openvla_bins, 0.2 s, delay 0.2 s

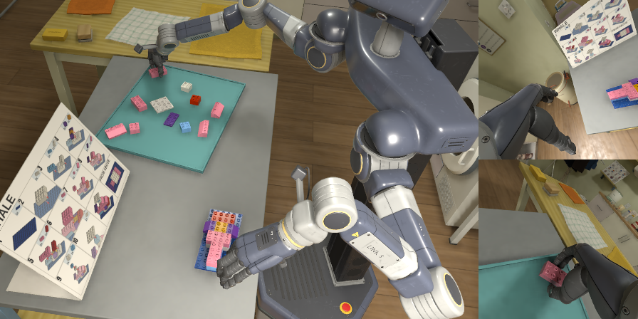R -314 -345 1644, -5 67 74, -48 -67 57, 43, tips 15 18 124, 24 76 126, 6 75 125, -10 40 66, -22 39 60. L 27 207 830, -5 67 74, 99 -7 12, 96, tips 15 12 123, 21 -106 124, 4 -106 125, -13 -107 122, -28 -104 102. Base. Camera 1034, 5 -67 -74

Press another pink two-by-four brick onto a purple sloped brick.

128 128 128 128 128 128 86 128 129 128 128 126 128 128 127 128 128 128 128 128 128 128 128 128 128 128 128 128 255 128 128 128 128 128 128 128 128 128 128 128 128 128 128 128 128 128 128
